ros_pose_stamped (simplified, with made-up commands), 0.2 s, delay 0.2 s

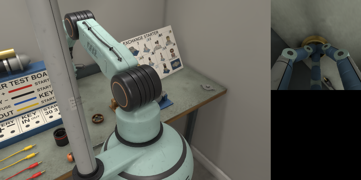R 652 22 21, 6 0 -100, -49 87 -3, 0, tips 0 -7 147, 6 4 147, -7 4 147. Base. Camera -446 292 744, 67 -45 -59, -56 -83 -1
pose: {position: {x: 0.6524, y: 0.0223, z: 0.0214}, orientation: {x: -0.255, y: 0.967, z: -0.006, w: 0.028}}
gripper: {position: 0.0000}
thumb: {thumb_x: 0.0000, thumb_y: -0.0069, thumb_z: 0.1467}
index: {index_x: 0.0057, index_y: 0.0043, index_z: 0.1468}
middle: {middle_x: -0.0071, middle_y: 0.0041, middle_z: 0.1472}
base: {forward: 0.0000, left: 0.0000, turn_left: 0.000}

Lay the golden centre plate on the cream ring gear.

pose: {position: {x: 0.6288, y: 0.0097, z: 0.0213}, orientation: {x: -0.255, y: 0.967, z: -0.003, w: 0.007}}
thumb: {thumb_x: 0.0000, thumb_y: -0.0025, thumb_z: 0.1443}
index: {index_x: 0.0007, index_y: 0.0022, index_z: 0.1442}
middle: {middle_x: -0.0019, middle_y: 0.0014, middle_z: 0.1445}
base: {forward: -0.0001, left: 0.0001, turn_left: 0.000}
